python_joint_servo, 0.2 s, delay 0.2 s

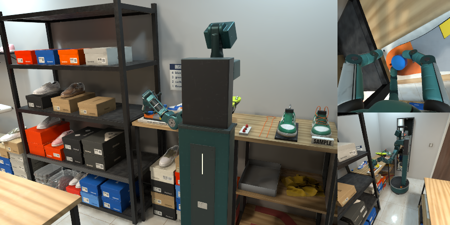R joints -75 50 76 -49 -67 -143, 384 589 71, 51 26 -82, -70 -42 -57, 49, tips 0 -38 152, 28 16 153, -26 15 153. Torso joints 513. Base. Camera -1168 -340 559, 86 43 -27, 44 -90 -3
arm.servo_j([-1.303, 0.872, 1.326, -0.847, -1.163, -2.490])
arm.gripper.move(0.049)
arm.move_thumb(0.000, -0.038, 0.152)
arm.move_index(0.028, 0.016, 0.153)
arm.move_middle(-0.026, 0.015, 0.153)
torso.move(0.513)
base.move(0.000, 0.000, 0.000)

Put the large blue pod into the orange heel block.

arm.servo_j([-1.303, 0.888, 1.335, -0.838, -1.180, -2.510])
arm.gripper.move(0.053)
arm.move_thumb(0.000, -0.034, 0.152)
arm.move_index(0.031, 0.018, 0.153)
arm.move_middle(-0.031, 0.018, 0.153)
